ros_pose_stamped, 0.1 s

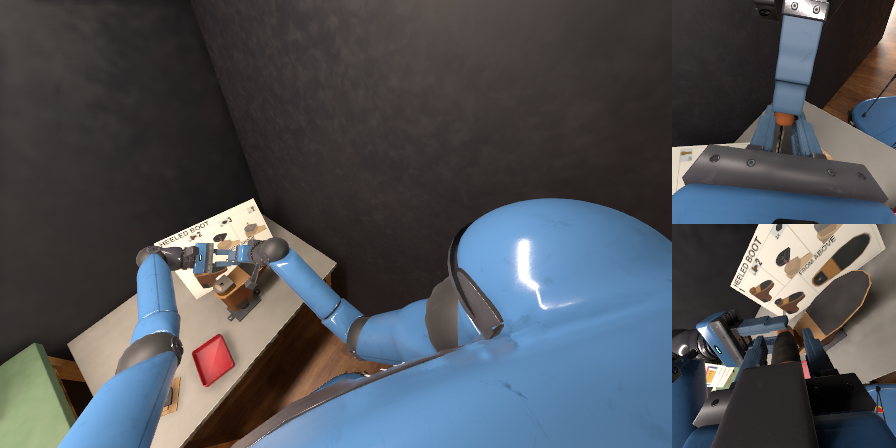R 608 27 340, 63 44 -64, -10 -77 -63, 52. L 628 43 321, -17 -87 -47, -76 42 -50, 26. Base. Camera 97 -40 986, 56 -33 -76, -51 -86 0
right_pose: {position: {x: 0.6077, y: 0.0270, z: 0.3399}, orientation: {x: -0.891, y: 0.158, z: -0.299, w: 0.302}}
right_gripper: {position: 0.0520}
left_pose: {position: {x: 0.6283, y: 0.0432, z: 0.3211}, orientation: {x: 0.328, y: -0.793, z: 0.429, w: 0.282}}
left_gripper: {position: 0.0261}
base: {forward: 0.0000, left: 0.0000, turn_left: 0.000}

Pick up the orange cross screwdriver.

right_pose: {position: {x: 0.6080, y: 0.0270, z: 0.3405}, orientation: {x: -0.891, y: 0.158, z: -0.299, w: 0.302}}
right_gripper: {position: 0.0120}
left_pose: {position: {x: 0.6284, y: 0.0433, z: 0.3213}, orientation: {x: 0.328, y: -0.793, z: 0.429, w: 0.282}}
left_gripper: {position: 0.0000}
base: {forward: 0.0001, left: 0.0000, turn_left: 0.000}
